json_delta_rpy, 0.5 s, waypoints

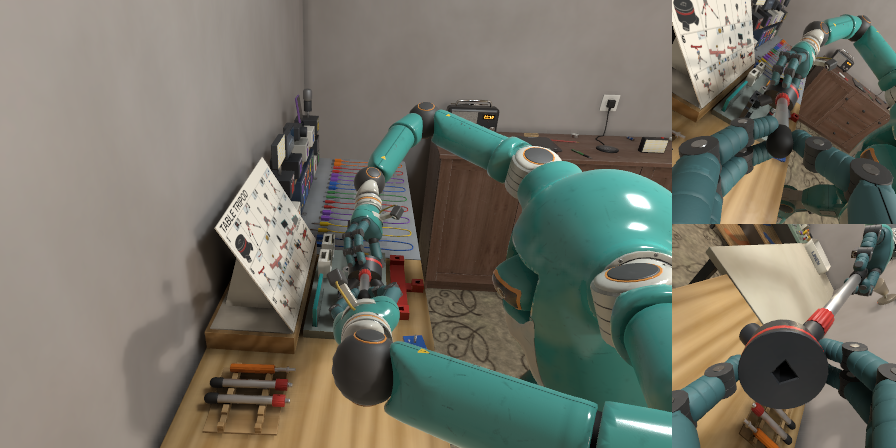R 446 7 254, 1 92 -39, 49 34 80, 56, tips 0 -39 145, 12 35 146, -12 35 146. L 444 194 325, 1 -94 -34, -85 -18 49, 9, tips 0 13 144, 12 -13 146, -12 -14 145. Base. Camera 453 751 747, 6 -88 -47, -100 -8 1

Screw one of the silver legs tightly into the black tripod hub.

{"right": {"position": {"x": 0.0, "y": -0.6, "z": 0.8}, "rotation": {"roll": 0.2, "pitch": 0.0, "yaw": -0.1}, "grip": 0.33, "thumb": {"thumb_x": 0.0, "thumb_y": 38.3, "thumb_z": -12.7}, "index": {"index_x": 0.0, "index_y": -30.5, "index_z": -9.7}, "middle": {"middle_x": 0.0, "middle_y": -31.5, "middle_z": -9.7}}, "left": {"position": {"x": -0.3, "y": 0.5, "z": -0.2}, "rotation": {"roll": -0.4, "pitch": -1.8, "yaw": -1.0}, "grip": 0.16, "thumb": {"thumb_x": 0.0, "thumb_y": 6.7, "thumb_z": 0.2}, "index": {"index_x": 0.0, "index_y": -6.7, "index_z": -0.1}, "middle": {"middle_x": 0.0, "middle_y": -6.5, "middle_z": -0.1}}, "base": {"forward": 0.0, "left": -0.1, "turn_left": 0.0}}
